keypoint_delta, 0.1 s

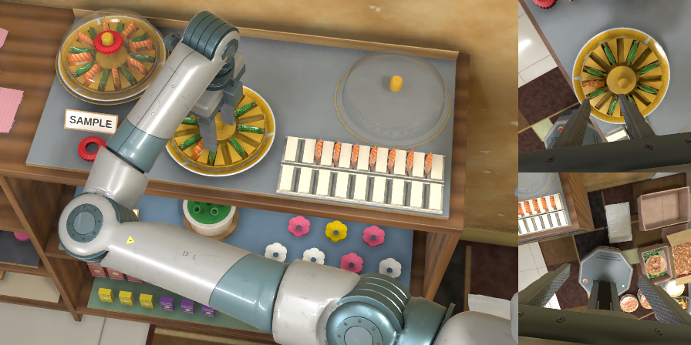R 426 1068 575, 0 100 0, 88 0 -47, 128. L -87 1287 851, 0 100 0, 46 0 89, 53. Base. Camera 2213, -1 86 51, 100 1 0

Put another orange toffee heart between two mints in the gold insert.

R501500500499500500499500500 L572500502490500504508500496 B500500500
